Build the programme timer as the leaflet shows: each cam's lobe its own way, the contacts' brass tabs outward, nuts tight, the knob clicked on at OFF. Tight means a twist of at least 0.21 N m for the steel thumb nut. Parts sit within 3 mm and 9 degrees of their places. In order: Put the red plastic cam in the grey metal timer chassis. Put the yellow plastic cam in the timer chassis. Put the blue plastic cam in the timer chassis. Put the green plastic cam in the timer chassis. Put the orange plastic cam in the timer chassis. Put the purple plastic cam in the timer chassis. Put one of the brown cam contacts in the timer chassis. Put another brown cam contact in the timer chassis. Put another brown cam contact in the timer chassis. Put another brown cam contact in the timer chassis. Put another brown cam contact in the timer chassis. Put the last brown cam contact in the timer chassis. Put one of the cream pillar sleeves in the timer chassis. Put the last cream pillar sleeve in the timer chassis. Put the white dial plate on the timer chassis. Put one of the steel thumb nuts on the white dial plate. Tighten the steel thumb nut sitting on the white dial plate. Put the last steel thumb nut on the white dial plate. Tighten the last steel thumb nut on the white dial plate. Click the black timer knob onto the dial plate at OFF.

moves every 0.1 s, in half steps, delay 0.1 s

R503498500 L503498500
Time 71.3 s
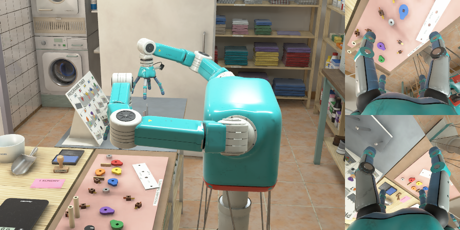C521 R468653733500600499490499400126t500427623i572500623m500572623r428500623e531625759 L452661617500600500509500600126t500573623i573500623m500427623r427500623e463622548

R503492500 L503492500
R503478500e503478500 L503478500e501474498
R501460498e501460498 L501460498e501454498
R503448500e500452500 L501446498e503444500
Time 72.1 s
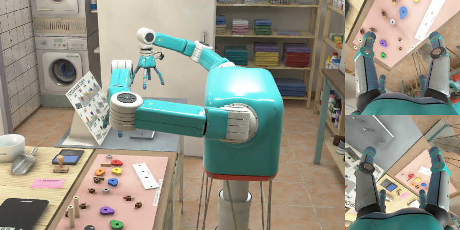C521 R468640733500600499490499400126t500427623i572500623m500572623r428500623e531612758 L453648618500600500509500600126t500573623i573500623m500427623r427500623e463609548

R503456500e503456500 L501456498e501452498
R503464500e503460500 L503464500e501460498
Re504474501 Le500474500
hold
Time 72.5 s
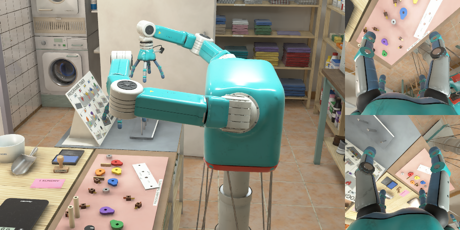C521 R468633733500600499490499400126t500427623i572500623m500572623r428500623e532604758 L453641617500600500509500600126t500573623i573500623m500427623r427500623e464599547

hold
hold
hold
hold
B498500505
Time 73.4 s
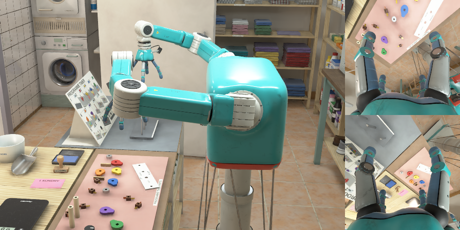C521 R465633729500600499495499400126t500427623i572500623m500572623r428500623e528602758 L455641613500600500505500600126t500573623i573500623m500427623r427500623e469598544

B476503566
B474504578
R500496497 L501496498 B473504589
B472505597
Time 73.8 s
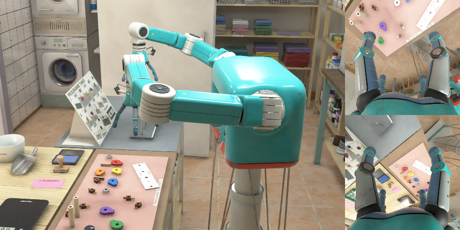C521 R460633717500600499509499400126t500427623i572500623m500572623r428500623e518602754 L466641600500600500491500600126t500573623i573500623m500427623r427500623e490598533

B473507598
L500498500 B475509595
B479511588
B483513578
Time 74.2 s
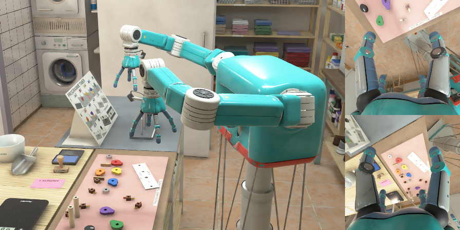C521 R453633696500600499528499404126t500427623i572500623m500572623r428500623e502603744 L483641584500600500471500596126t500573623i573500623m500427623r427500623e519598523

B488514567
B493515554
R499498502 B499517536
L499498502 B502518523
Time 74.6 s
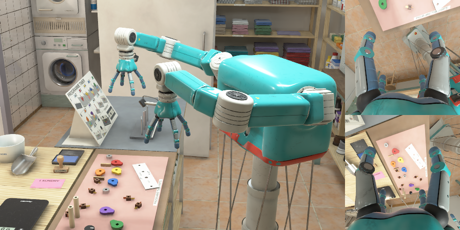C521 R450633681500600499541499409126t500427623i572500623m500572623r428500623e491603736 L494641574500600500458500591126t500573623i573500623m500427623r427500623e538598518

B504518515
B505519518
B506520521
R503496500 L501496498 B507521527
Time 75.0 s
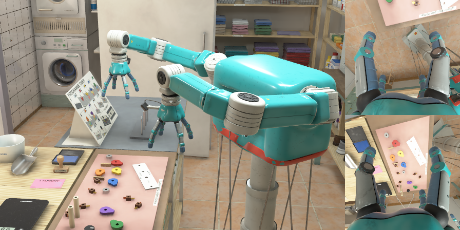C521 R444633671501600499548499412126t500427623i572500623m500572623r428500623e482602728 L496641567500600500451500587126t500573623i573500623m500427623r427500623e545598515

B508522533
B509523538
B511524542
B512526543
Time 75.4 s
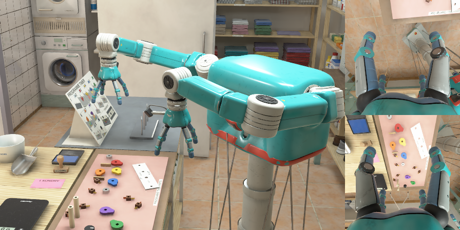C521 R435633650501600499560499420126t500427623i572500623m500572623r428500623e465602712 L501641555500600500439500580126t500573623i573500623m500427623r427500623e557598510

B512528546
B512530550
R501496498 B512532554
B513534556
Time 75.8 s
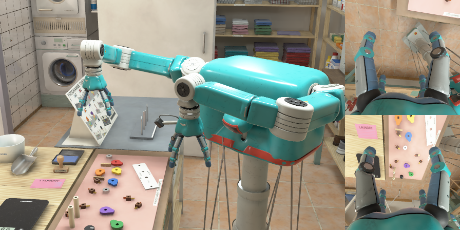C521 R427633618501600500575499434126t500427623i572500623m500572623r428500623e443602684 L511641537500600500425500566126t500573623i573500623m500427623r427500623e574598505

L501498498 B513536559
B513538561
B513541561
R503496500 B513543560
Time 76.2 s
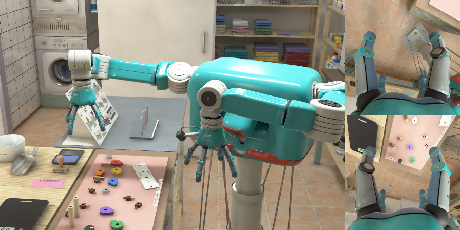C521 R425633583501600500587499450126t500427623i572500623m500572623r428500623e425602646 L524641522500600500413500549126t500573623i573500623m500427623r427500623e595598503

L502496501 B512546559
B512549557
B511551554
B510554550
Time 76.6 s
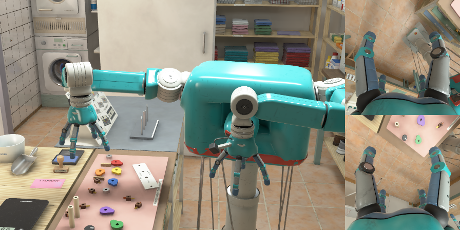C521 R433633538501600500597499476126t500427623i572500623m500572623r428500623e417602604 L545641505500600500403500524126t500573623i573500623m500427623r427500623e616598505

B509556545
B508559540
B506561535
B506563528
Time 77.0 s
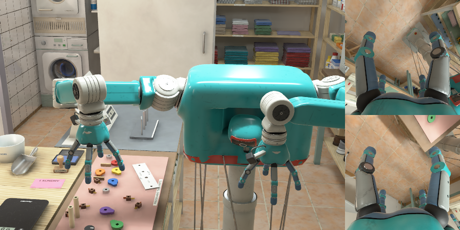C521 R447633505501600500600499496126t500427623i572500623m500572623r428500623e417602567 L563641496500600500400500503126t500573623i573500623m500427623r427500623e632598511

B505565521
R500498503 B505567514
B506568510
R499496507 B506569507
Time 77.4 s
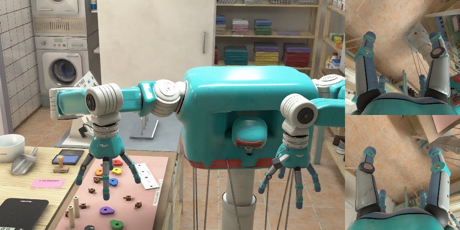C521 R458633488501600501600499508126t500427623i572500623m500572623r428500623e421602547 L574641493500600500400500491126t500573623i573500623m500427623r427500623e641598517

B507570495
B505570492
R498496506 L497496503 B497571481
R494494510 B483569485
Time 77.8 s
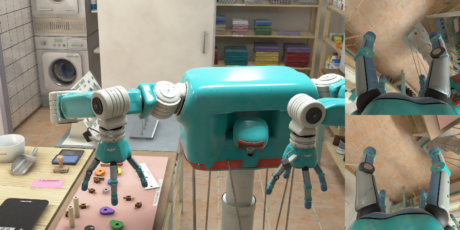C521 R459633487500600501600499508126t500427623i572500623m500572623r428500623e421603545 L575641492500600500400500491126t500573623i573500623m500427623r427500623e642598516

B470566491
B460564476
R499496504 B451563465
L496496505 B445560458
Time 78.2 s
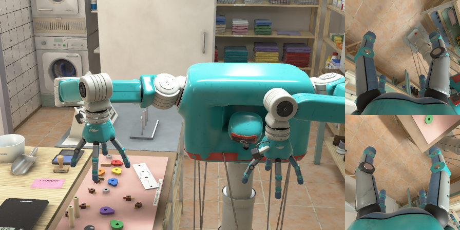C521 R447633517501600500600499495126t500427623i572500623m500572623r428500623e417602580 L562641506500600500400500504126t500573623i573500623m500427623r427500623e632598521

L498496506 B442557455
R503496503 B441554454
B444551456
B450548461
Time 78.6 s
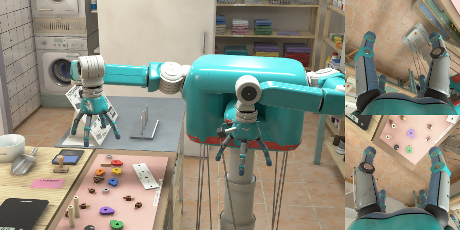C521 R436633569501600500597499476126t500427623i572500623m500572623r428500623e420602635 L548640536500600500403500523126t500573623i573500623m500427623r427500623e619598536

B458546472
B469544485
R501498493 L501500493 B480544499
hold
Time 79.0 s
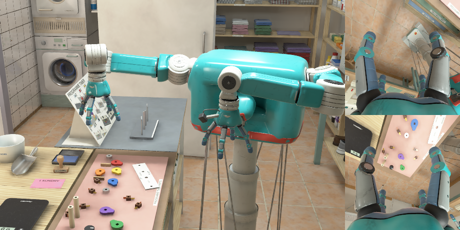C521 R433632606501600499593499462126t500427623i572500623m500572623r428500623e426602673 L539640558500600499407500537126t500573623i573500623m500427623r427500623e609598547

R500498494
hold
hold
hold
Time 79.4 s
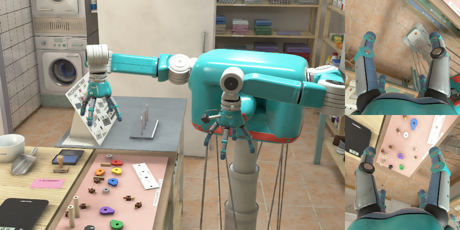C521 R435633602501600500593499464126t500427623i572500623m500572623r428500623e426602671 L542641556500600500406500535126t500573623i573500623m500427623r427500623e612598549

hold
hold
hold
hold
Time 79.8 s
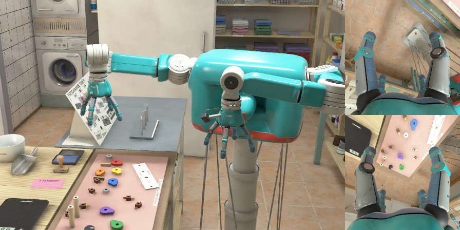C521 R435633603501600500593499464126t500427623i572500623m500572623r428500623e426602671 L542641557500600500406500535126t500573623i573500623m500427623r427500623e612598550

hold
R502510525500498500500t500508500i492500500m500492500r508500500e501484535 B500500500
R502528549500494500500t500512500i488500500m500488500r512500500e505470568
R500552574500488500500t500511500i489500500m500489500r511500500e514458594
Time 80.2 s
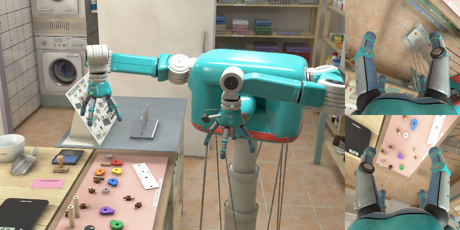C521 R434634606501600500593499464126t500429623i571500624m500571624r429500624e426601675 L541641557500600500407500536126t500573623i573500623m500427623r427500623e611598549

R505570583500482500500t500509499i490500499m500490499r510500499 L506498502
R507576593498478499500t500506500i490500500m500489500r511500500
R503580598500476497500t500505500i489500500m500489500r511500500 L502496504
R499582597501476498500t500505500i488500500m500488500r512500500
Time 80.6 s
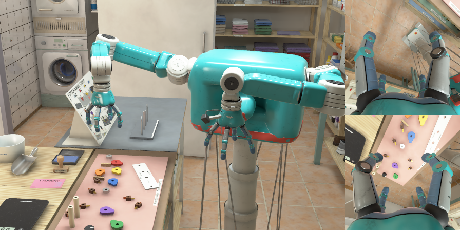C521 R435648621500600500597500477100t500443623i556500623m500556623r444500623e431590694 L542641557500600500406500535126t500573623i573500623m500427623r427500623e613598549

R502582593500476500500t500506500i489500500m500489500r511500500
R503580592498474499500t500508500i489500500m500489500r511500500
R503580595498474499500t500508500i489500500m500489500r511500500 L499496504
R502582593497474500500t500509500i495500500m500495500r505500500 L499496504
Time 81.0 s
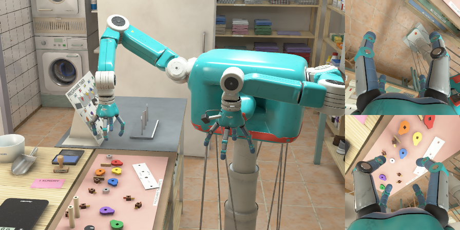C521 R434667642500600500600500496080t500450623i543500623m500543623r457500623e440575703 L542641557500600500406500535126t500573623i573500623m500427623r427500623e612598549

R501582591497474500500t500508500i495500500m500495500r505500500
R503580589500474500500t500504500i498500500m500498500r502500500
R504580590500476500500t500507499i486500497m500486497r514500497
R503580589499480502500t500503500i498500500m500499500r501500500
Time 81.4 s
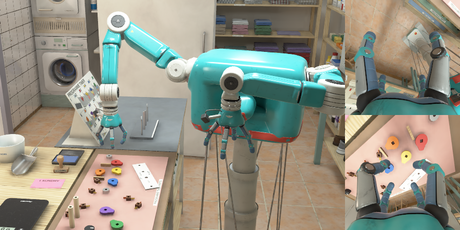C521 R434686662500600500599500516064t500459623i537500624m500537624r463500623e442573703 L542641557500600500406500535126t500573623i573500623m500427623r427500623e612598550

R501576585499482502500t500503500i499500500m500499500r501500500
R501562567500486500500t500503500i505500501m500505501r495500501
R502544544500492500500
R500524521t500502500
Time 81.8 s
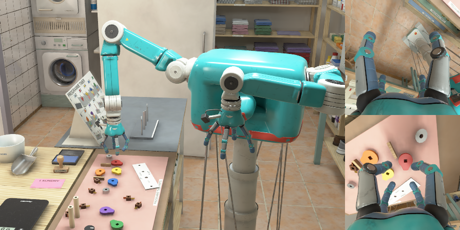C521 R434703680500600499595500530057t500463623i533500623m500533623r467500623e437581703 L541641557500600500406500535126t500573623i573500623m500427623r427500623e612598550

R499508507
hold
hold
hold
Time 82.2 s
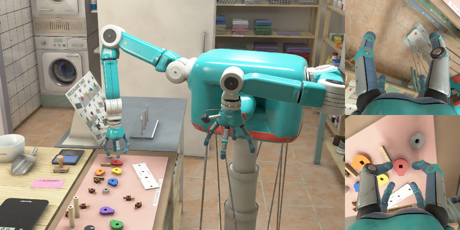C521 R434707683500600499595500531056t500465623i535500623m500535623r465500623e436584703 L542641557500600500406500535126t500573623i573500623m500427623r427500623e612598550

R500498500
hold
hold
hold
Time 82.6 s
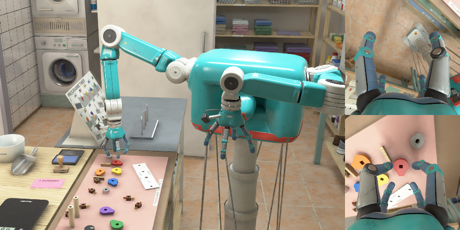C521 R434707682500600499595500531056t500465623i535500623m500535623r465500623e436584703 L542641557500600500406500535126t500573623i573500623m500427623r427500623e612598550

hold
R502496501
R502494501
hold
hold
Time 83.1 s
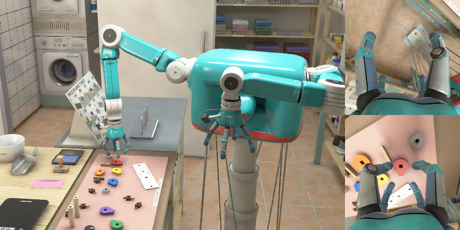C521 R434707682500600500595500531056t500465623i535500623m500535623r465500623e436584703 L542641557500600500406500535126t500573623i573500623m500427623r427500623e612598550

R500496503
hold
R500496497
R498496475
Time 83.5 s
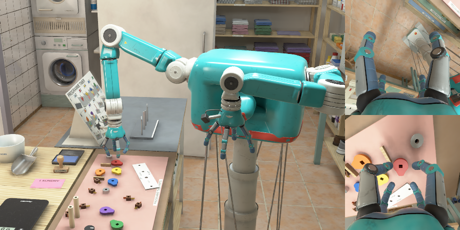C521 R434706683500600500595500531056t500465623i535500623m500535623r465500623e436583703 L542641557500600500406500535126t500573623i573500623m500427623r427500623e612598550

R496498446500498500500
R493498423
R490498407
R489496402
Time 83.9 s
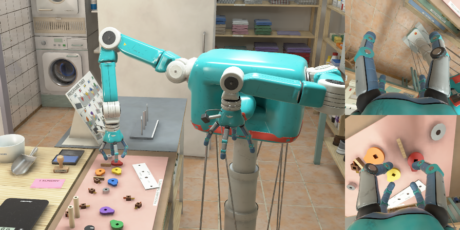C521 R433706669500600500595500531056t500465623i535500623m500535623r465500623e435587702 L542641557500600500406500535126t500573623i573500623m500427623r427500623e612598550

R491496406
R494496421
R494498439
R496496468
